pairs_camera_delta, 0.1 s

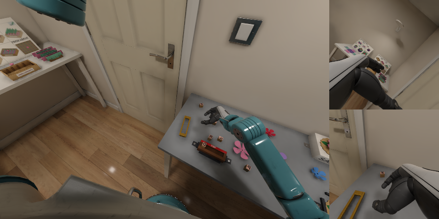R 199 42 591, -52 31 80, 47 -67 57, 23, tips 15 21 124, 15 73 125, 7 44 74. L -253 -288 264, -9 -70 71, 100 -7 6, 96, tips 15 12 123, 21 -106 124, 4 -106 125. Base. Camera 561, 0 -64 -77

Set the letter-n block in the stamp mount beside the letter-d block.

R: position x=+3 y=-12 z=+12 rotation rx=+0.0 ry=+9.9 rz=+11.9 grip=+1 thumb thumb_x=+0 thumb_y=+0 thumb_z=+0 index index_x=+0 index_y=-1 index_z=+0 middle middle_x=+0 middle_y=+0 middle_z=+0 | base forward=+0 left=+0 turn_left=+0.0
